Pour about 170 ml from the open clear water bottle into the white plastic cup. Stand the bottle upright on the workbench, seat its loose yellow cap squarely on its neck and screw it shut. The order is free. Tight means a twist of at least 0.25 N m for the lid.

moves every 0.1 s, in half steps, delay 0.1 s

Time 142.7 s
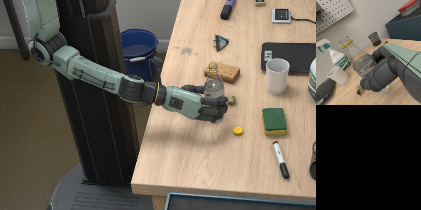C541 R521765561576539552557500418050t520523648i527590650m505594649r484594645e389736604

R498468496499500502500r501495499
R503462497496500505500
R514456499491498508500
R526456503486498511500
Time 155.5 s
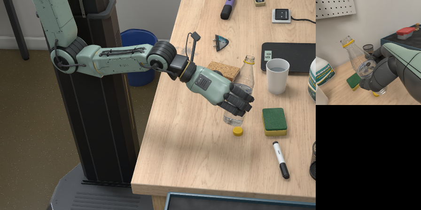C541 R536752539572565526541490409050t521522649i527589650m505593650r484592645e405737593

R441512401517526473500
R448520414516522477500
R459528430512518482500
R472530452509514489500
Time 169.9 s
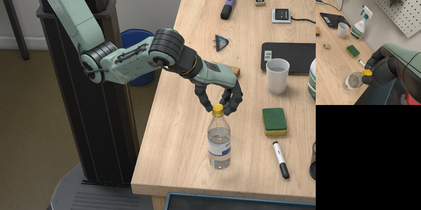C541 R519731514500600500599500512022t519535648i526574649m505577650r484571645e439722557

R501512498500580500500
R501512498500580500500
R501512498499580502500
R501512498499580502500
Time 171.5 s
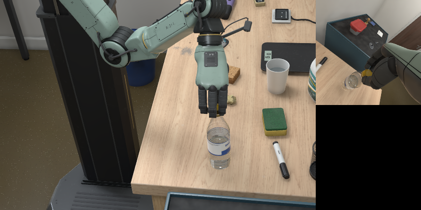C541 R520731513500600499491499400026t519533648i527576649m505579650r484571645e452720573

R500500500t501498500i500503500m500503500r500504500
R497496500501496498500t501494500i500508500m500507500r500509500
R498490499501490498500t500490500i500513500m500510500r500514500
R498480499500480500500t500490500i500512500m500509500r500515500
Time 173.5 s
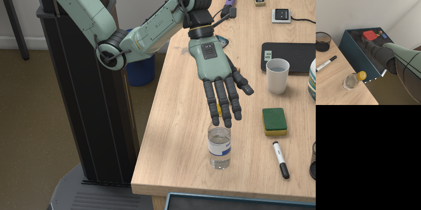C541 R520724513500600500523500403034t574621590i534668620m505681625r478671620e450721571

R501504498498492499500t495502501
R500510497493474497500
R500518497487454494500t500500499
R503526497482434490500t500501499
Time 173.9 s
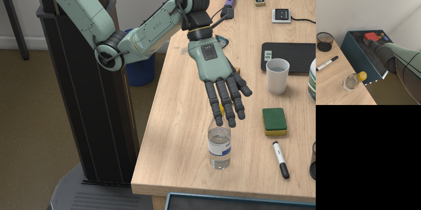C541 R521725512502600496536496407035t569624590i534672616m505683622r477673617e444725572

R504530498480428486500
R506528499483430483500
R507524501487434481500
R509522502490440481500
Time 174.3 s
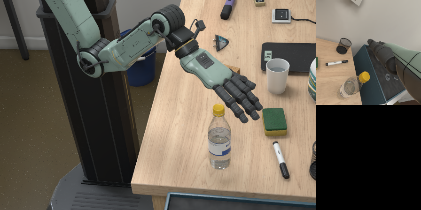C541 R522731511515598487577480439035t569624589i534672616m506683622r477673617e429731575

R510522503492444481500
R509522505494446482500
R507520508497446482500
R505520509500446482500
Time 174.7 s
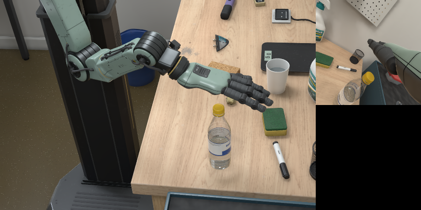C541 R525736513532594491592467478035t569624589i534672616m505684622r477673617e423732573

R505520509500444482500
R504522511503438484500
R501524514504434488500
R497524513503434493500
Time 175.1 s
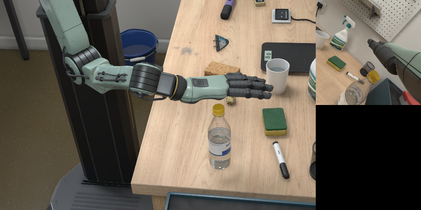C541 R527740516544589508588455519035t569624589i534672616m505684622r477674617e426729563

R493524512503436497500
R490522510503440500500
R491518508502444501500
R489518507500448503500
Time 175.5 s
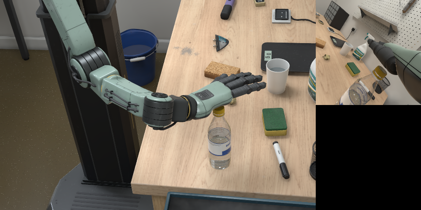C541 R525746520538588529568453555035t569624589i534672616m506684622r477673617e436719549

R489518507500450503500
R491516505500454503500
R492514504500460503500
R493518502500474503500
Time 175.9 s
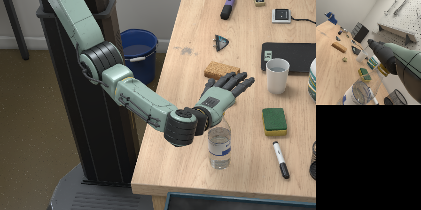C541 R522750521525588540545453576035t569624589i534672616m505684622r477673617e447706538

R496522502
R499528502500498500500
R500530500500500500500
R503534500500512503500
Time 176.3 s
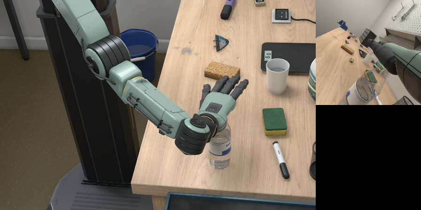C541 R522754522522588542538453580035t569624589i534672616m505684622r477673617e449702536

R507540501500528503500
R508542499504540501500
R510544500507548501500
R512544502507550501500
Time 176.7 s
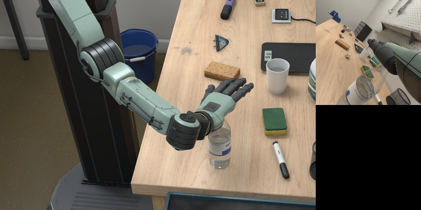C541 R523754520530589534555455571035t569624589i534672616m506684622r477673617e440714545

R511546499508554499500
R514548496510560498500
R512552494508564496500
R511554493508568496500
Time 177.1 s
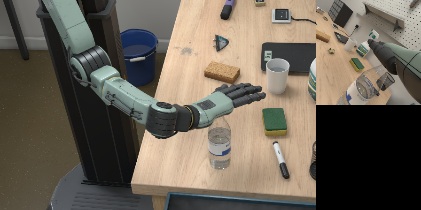C541 R526754518541589518579455541035t569624589i534672616m506684622r477674617e428727560

R510558490508572496500
R509560489507570495500
R504562488507564495500
R503562490505556494500
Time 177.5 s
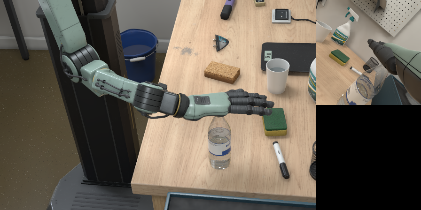C541 R528754514545589495589455496035t569624589i534672616m506684622r477673617e419734576

R502562494504544495500
R501562496504536495500
R501562496502532494500
R500562497502532494500
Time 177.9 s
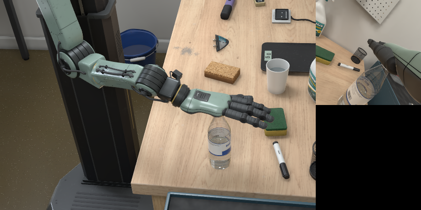C541 R529754511541589480582455466035t569624589i534672616m506684622r477674617e416735583

R498562496502532494500
R498562496502530494500
R497562495501530496500
R495562493501532496500
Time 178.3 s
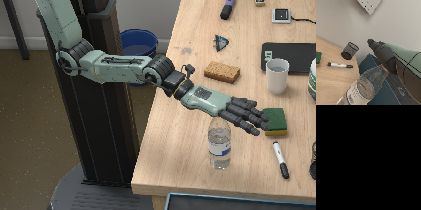C541 R528754509536589471571454446035t569624589i534672616m506684622r477674617e415736586

R495562493501534496500
R493562492498536496500
R490562490497538497500
R490562490497542497500
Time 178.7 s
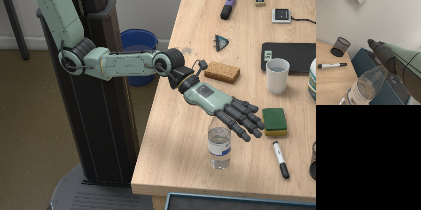C541 R528754508528589464555454430035t569624589i534672616m506684622r477673617e419735586

R489562488497548497500
R486562486497558497500
R483562486496568499500
R480562486493574499500
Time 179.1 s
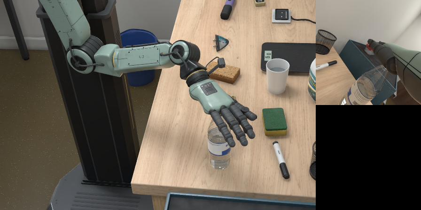C541 R525754506513590458526456414035t569624589i534672616m506684622r477673617e430732585

R479560488492576501500
R476560491493574502500
R477560494493570502500
R478560495493562502500
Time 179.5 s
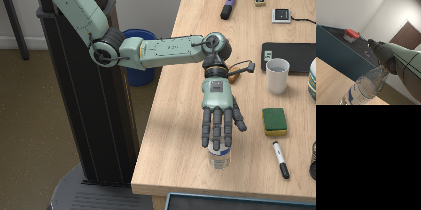C541 R521754504491590457479456413035t569624589i534672616m506684622r477673617e450723581

R478560498493554505500
R481560498495546506500
R483558499493538505500
R484558497493524505500
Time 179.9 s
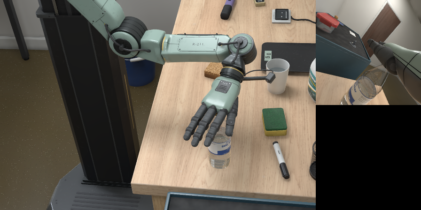C541 R518754505477590463450456425035t569624589i534672616m506684622r477673617e464713576

R487558497495512506500
hold
hold
R488540496
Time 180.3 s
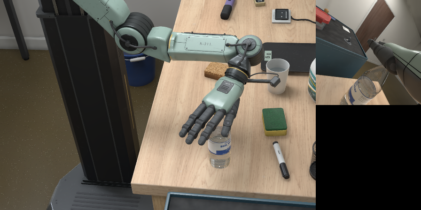C541 R518754505474590465446457428035t569624589i534672616m506684622r477674617e465712575

R488520496
R491504495
R493488497
R496478499493498502500
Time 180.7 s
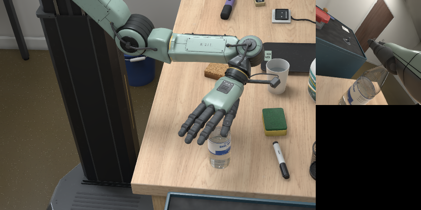C541 R517754505472589465446455429035t569624589i534672616m506684622r477673617e464713576

R500468503494492501500
R510456516497488500500
R520442529498486499500
R527436543500486500500
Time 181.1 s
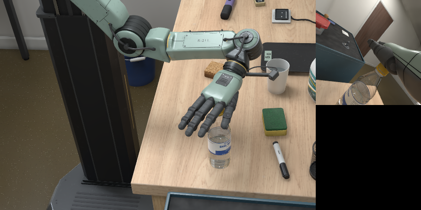C541 R518745507474588461451453426035t569624589i534672616m506684622r477674617e462715579

R528436548499488502500
R524448543499490502500
R518464532500492500500
R510484516
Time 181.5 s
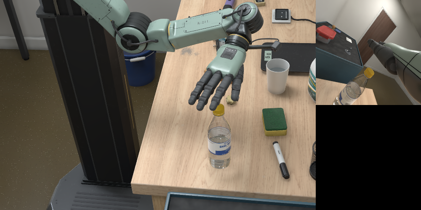C541 R524732516478588458458453423035t569624589i534672616m506684622r477674617e464715583

hold
hold
hold
R499500502
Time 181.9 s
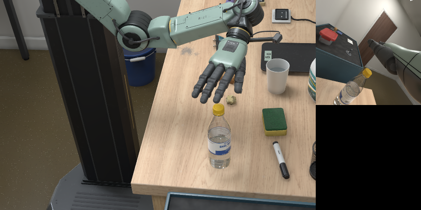C541 R525731517478588458459453422035t569624589i534672616m506684622r477674617e464714583

hold
hold
hold
hold
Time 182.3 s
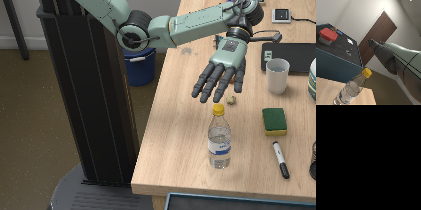C541 R525731517478588458459453422035t569624589i534672616m506684622r477674617e464714583

hold
hold
hold
hold
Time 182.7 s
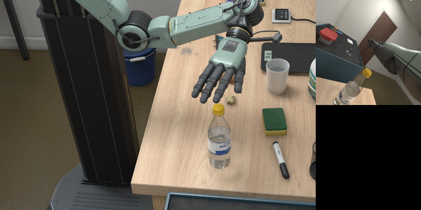C541 R525731517478588458459453422035t569624589i534672616m506684622r477674617e464714583

hold
hold
hold
hold
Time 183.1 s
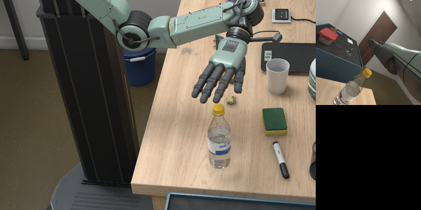C541 R525731517478588458459453422035t569624589i534672616m506684622r477674617e464714583

done
